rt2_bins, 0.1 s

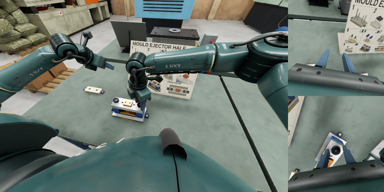R 373 97 965, 0 -1 -100, -72 -69 1, 42. L 511 304 1058, 68 -19 -71, -27 -96 0, 42. Base. Head 13 48. Camera 106 17 1337, 65 15 -75, 22 -98 0

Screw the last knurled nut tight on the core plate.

0 128 128 128 128 128 128 158 128 128 128 128 128 128 157 128 128 128 128 128
